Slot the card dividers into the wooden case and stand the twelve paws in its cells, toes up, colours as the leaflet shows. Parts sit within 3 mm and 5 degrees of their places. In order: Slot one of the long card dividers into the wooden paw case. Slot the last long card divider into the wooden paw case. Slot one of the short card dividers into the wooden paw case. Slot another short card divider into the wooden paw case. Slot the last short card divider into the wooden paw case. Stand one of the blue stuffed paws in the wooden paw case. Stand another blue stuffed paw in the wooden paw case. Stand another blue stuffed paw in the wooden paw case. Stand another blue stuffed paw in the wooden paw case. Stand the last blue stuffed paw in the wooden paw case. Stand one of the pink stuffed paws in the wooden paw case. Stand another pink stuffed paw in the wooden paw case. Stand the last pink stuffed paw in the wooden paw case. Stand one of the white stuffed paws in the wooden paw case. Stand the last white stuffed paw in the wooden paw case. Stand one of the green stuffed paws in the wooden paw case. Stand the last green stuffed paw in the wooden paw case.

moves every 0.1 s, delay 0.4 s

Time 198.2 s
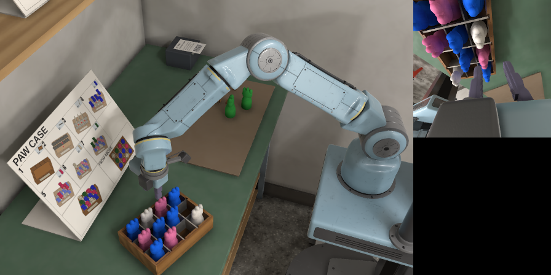C542 R468733452499600501425498566035e532643478

R524500550500494499500
R523499548500495499500
R523500548500495500500
R524501550500495500500
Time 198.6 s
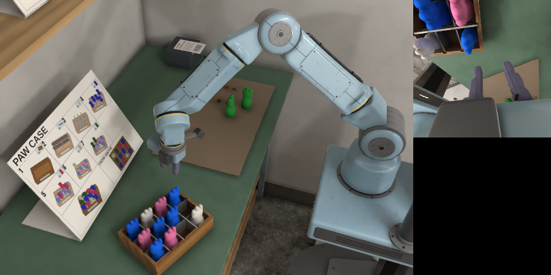C542 R479733473499600501420499560035e540635493

R524500549500495500500
R523500549500495499500
R524500549500495499500
R524500550500495500500
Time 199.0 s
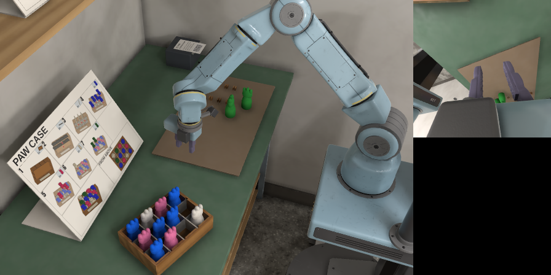C542 R490733494499600501415499553035e550630506

R524499550500495500500
R524500549500495500500
R523501549500495500500e524502527
R524500550500495499500
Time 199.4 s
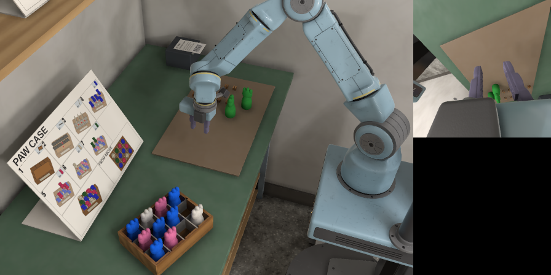C542 R501733515500600500411500546035e559627517

R524500549500495499500
R523500548500495500500
R523500548500495500500
R521502544500496500500
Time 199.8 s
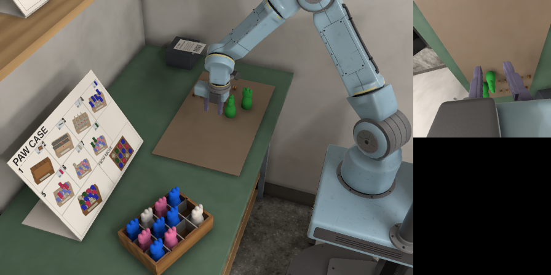C542 R512733537499600500408499539035e570626528

R517505535500496500500
R510509522
R505511509
R501508502
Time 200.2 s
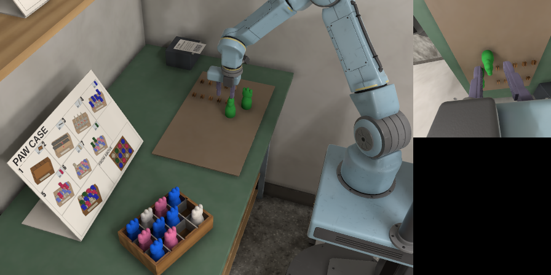C542 R522733558500600500405500532035e580628538

hold
hold
hold
R500504499
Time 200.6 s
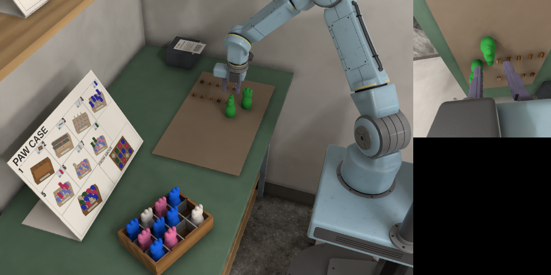C542 R526737566500600500404500529035e584632543

R499509499
R499517499
R499523499
R499523499
R498518499
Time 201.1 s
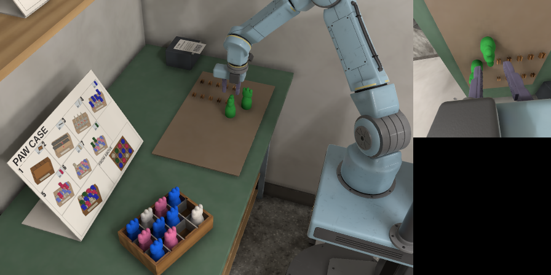C542 R526737565500600500404500529035e583632544

R499511500
R499505501
hold
R499500500
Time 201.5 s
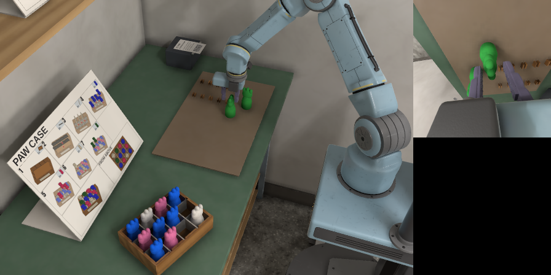C542 R526746565500600500404500529035e580637546

R499500500500500500485
hold
hold
hold
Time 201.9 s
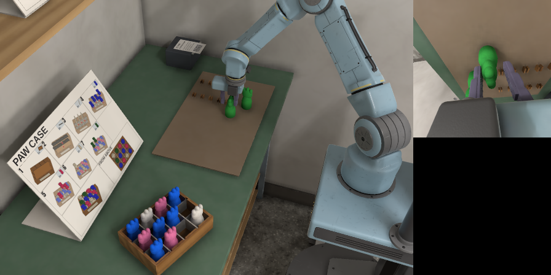C542 R525749565500600500404500529035e578639547

hold
hold
R500494500500500499495
R500486499
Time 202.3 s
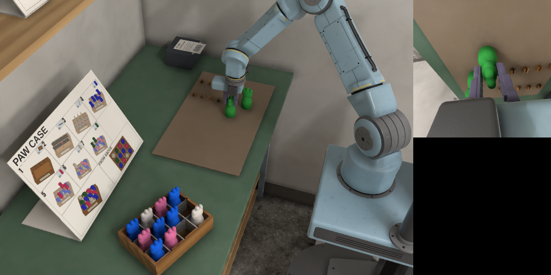C542 R525749565500600500404500529023e578639547

R500473498
R500462496
R497455489500501500500e514476483
R493455479500503500500
R490466467500504500500
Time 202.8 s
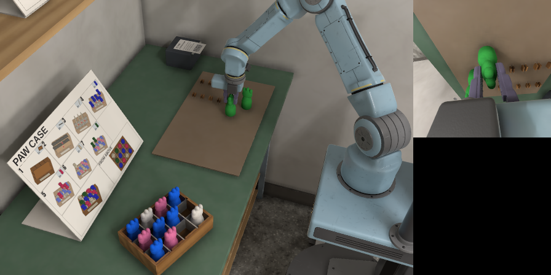C542 R525746565501600500404500529023e579637546

R486476457500505500500
R485487453500505500500
R485495450499506500500
R484499449499506500500
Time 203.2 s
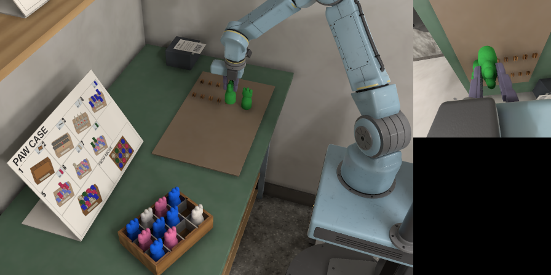C542 R524730562500600500405500530023e584627538

R483500448500506500500
R484500448500506500500
R485500449500506500500
R484500449500506500500
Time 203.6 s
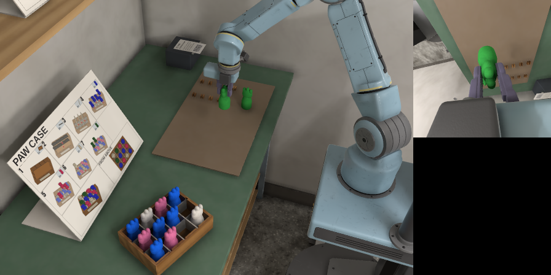C542 R517721540500600500408500539023e580620527

R484500449500505500500e483501480
R484500449500505500500
R484500449500506500500
R484500449500506500500
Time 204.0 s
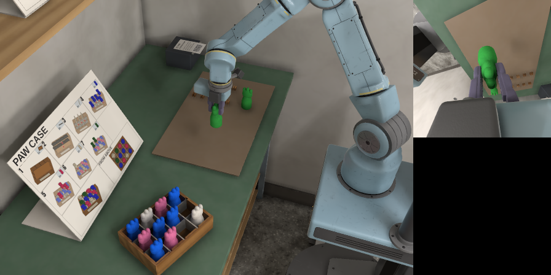C542 R509721518500600500412500547023e572618517

R485500449499506500500
R485500449499506500500
R484500448500506500500
R484500448500506500500
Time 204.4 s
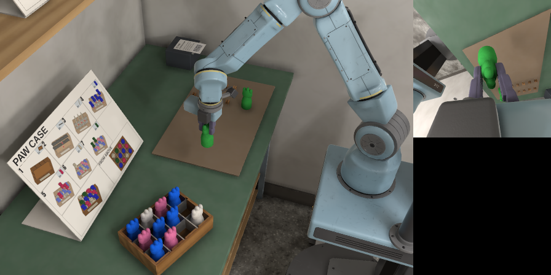C542 R503721498501600501415500553023e564619507

R484500450500506501500
R487500456500505500500
R489501462500504500500
R492505475
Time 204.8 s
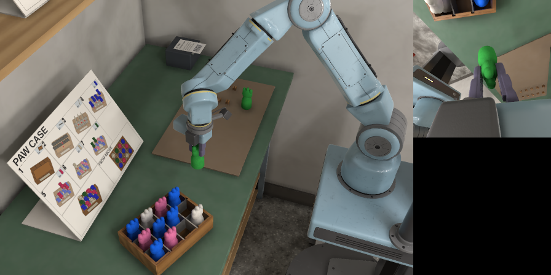C542 R495721474501600500421501562023e555622496

R496507488500501500500
R499505496
hold
hold
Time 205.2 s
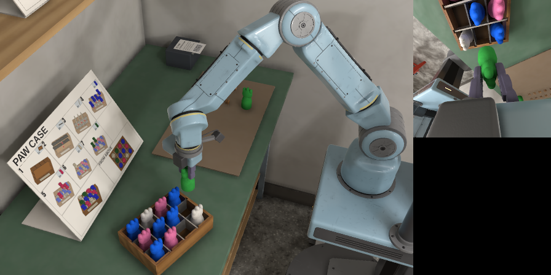C542 R488721454501600500427501568023e548625485

hold
hold
R500506500500501501500
R500513500e495505501
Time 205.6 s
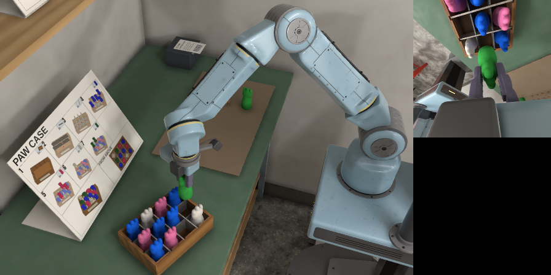C542 R487723451501600500427501569023e546627483

R500522500501501501500e491509500
R500529500501501502500
R501532499
R500532499
R500529500
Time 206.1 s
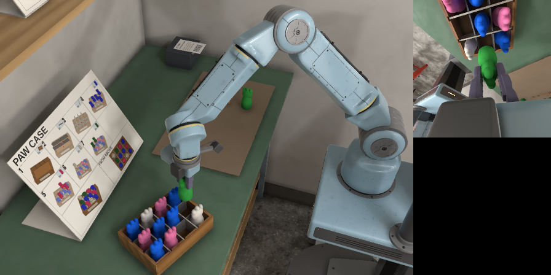C542 R487726451500600500428500569023e545628483

R500524500
R501518500
R500512500
R500505500
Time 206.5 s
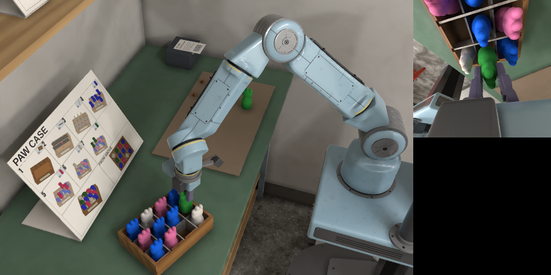C542 R487740450499600501428498570023e539634482

hold
hold
R500500500500500499510
R500500500500500499509
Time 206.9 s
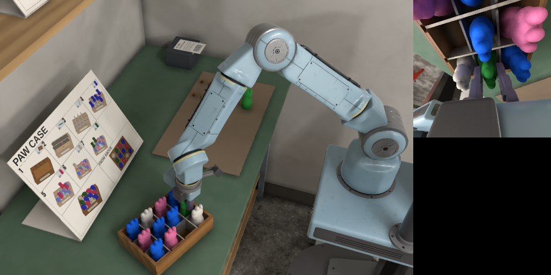C542 R487748450499600501428498570023e536638481

R500501500500500500500
hold
R500500500
R501499500
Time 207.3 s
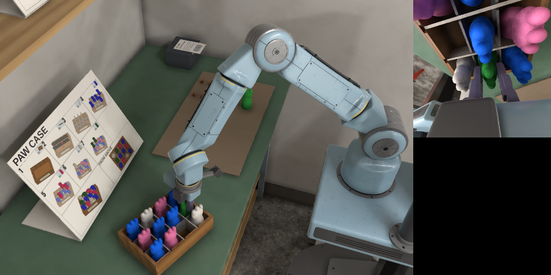C542 R487748450499600501428498570026e535639481

R501495499
R501490499
R501480501
R501469504500501500500
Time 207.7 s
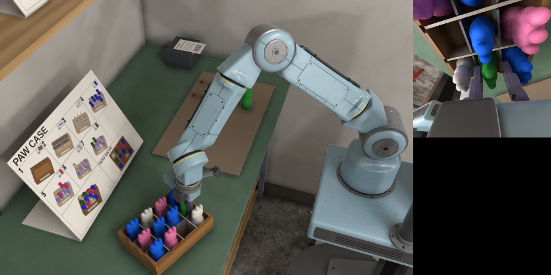C542 R487748450499600501428498570032e535639481

R505467513500504500503
R510475526500508500500
R514486539500511500500
R516495545500513500500
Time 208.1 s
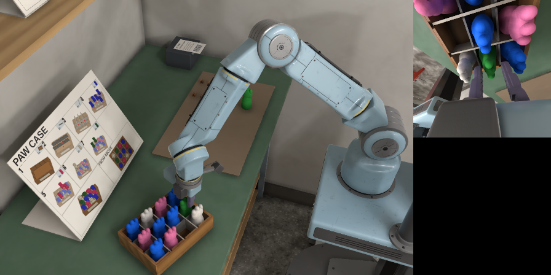C542 R488742451499600501429498570032e538636481

R517499549500514499500
R518500550499515499500e516491526
R518501550499515500500e517492526
R518500550500514500500e517493522
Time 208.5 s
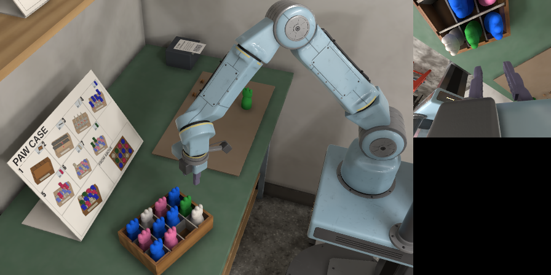C542 R493732463499600502438498579035e547627487

R518500549500514500500e517494520
R518500550500515500500e517494521
R518500550500515500500
R517500549500514499500
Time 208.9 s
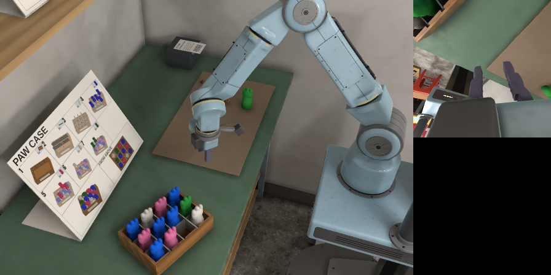C542 R501732485499600501457499591035e555622497

R518500549500514499500
R518500549500514500500
R518500550500515500500
R518500549500515500500
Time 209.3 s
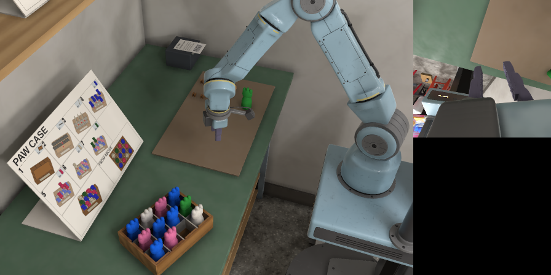C542 R510732506500600501479499598035e562620506

R518500550500515500500
R518500550500514500500
R518500550500514500500
R518500549500514500500
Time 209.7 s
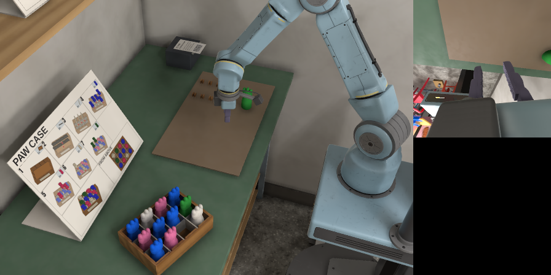C542 R518732528500600500501500600035e569619515

R518500549500515500500
R518500550500515500500
R516501545500513500500e511510521
R513503537500511500500
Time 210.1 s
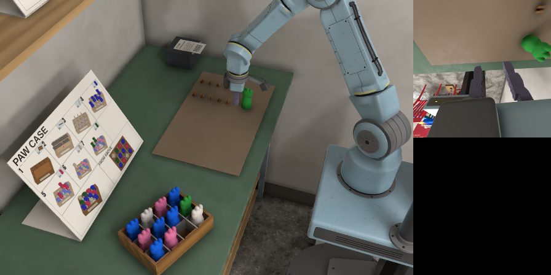C542 R526732549500600500522500597035e575621523

R510507528500508500500
R505511513500504500500
R501510504
hold
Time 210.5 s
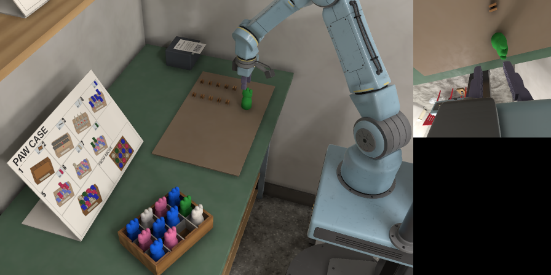C542 R534733570500600500542500591035e580624532

hold
hold
R500504500
R499510500501499500500
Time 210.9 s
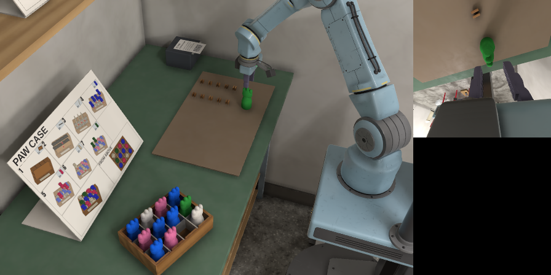C542 R536737575500600499547501588035e580628537

R499518499
R499522499
R501523500
R501518501
R501511502
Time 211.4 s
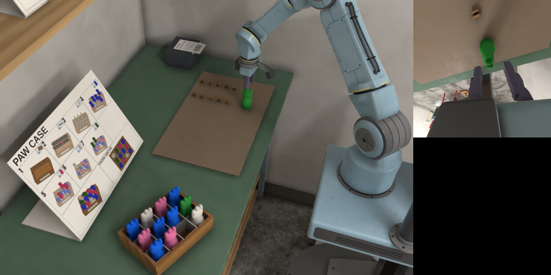C542 R536738575500600500547500588035e579629538

R501505502
R501502501
hold
hold
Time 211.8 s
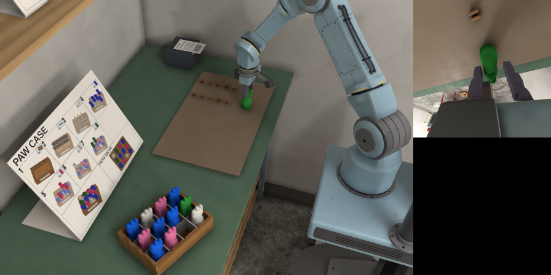C542 R536748575500600500547500589035e576634541

R500500500500500500485
hold
hold
hold
